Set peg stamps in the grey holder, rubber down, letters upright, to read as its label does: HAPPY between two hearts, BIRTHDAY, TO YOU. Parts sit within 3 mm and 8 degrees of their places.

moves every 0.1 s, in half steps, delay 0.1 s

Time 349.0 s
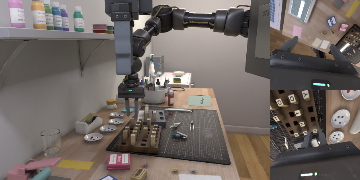C513 R495581479500600500402500518024e532477515 L495513343500600500502500600110e549435312

R502542500
R500538500
R500526500
R500510500500500500486
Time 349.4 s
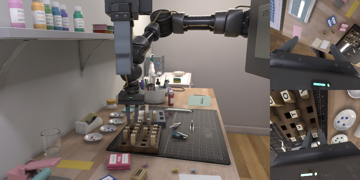C513 R495589479500600500402500518024e531483514 L495513343500600500502500600110e549435312

hold
hold
hold
hold
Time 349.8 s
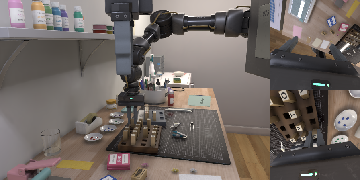C513 R495590479500600500402500518014e531484513 L495513343500600500502500600110e549435312

hold
R500498500500500500496
R500496500500500500505
R500488500
R500474500
R500458500500504500500
